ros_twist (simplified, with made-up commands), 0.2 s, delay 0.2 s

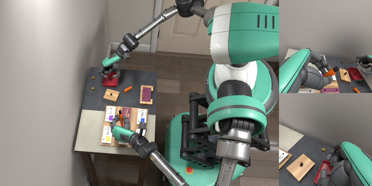R 577 -123 762, -6 41 -91, 99 14 -1, 13, tips 18 27 106, 17 67 108, 6 43 74, -10 40 66, -22 40 59. L 488 121 820, 15 -87 -46, -98 -17 0, 10, tips 16 -31 126, 24 -58 126, 5 -56 126, -10 -43 57, -21 -39 54. Base. Camera 381 687 1988, 3 -52 -85, -99 -11 4

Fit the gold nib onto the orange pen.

right_twist: {linear: {x: -0.022, y: 0.087, z: -0.001}, angular: {x: -0.62, y: -0.02, z: -0.25}}
right_gripper: {position: 0.013}
right_thumb: {thumb_x: 0.000, thumb_y: 0.000, thumb_z: 0.000}
right_index: {index_x: 0.000, index_y: 0.000, index_z: 0.000}
right_middle: {middle_x: 0.000, middle_y: 0.000, middle_z: 0.000}
right_ring: {ring_x: 0.000, ring_y: 0.000, ring_z: 0.000}
right_little: {little_x: 0.000, little_y: 0.000, little_z: 0.000}
left_twist: {linear: {x: 0.000, y: 0.000, z: 0.000}, angular: {x: 0.00, y: 0.00, z: 0.00}}
left_gripper: {position: 0.000}
left_thumb: {thumb_x: 0.000, thumb_y: 0.000, thumb_z: 0.000}
left_index: {index_x: 0.000, index_y: 0.000, index_z: 0.000}
left_middle: {middle_x: 0.000, middle_y: 0.000, middle_z: 0.000}
left_ring: {ring_x: 0.000, ring_y: 0.000, ring_z: 0.000}
left_little: {little_x: 0.000, little_y: 0.000, little_z: 0.000}
cmd_vel: {linear: {x: 0.000, y: 0.000}, angular: {z: 0.00}}
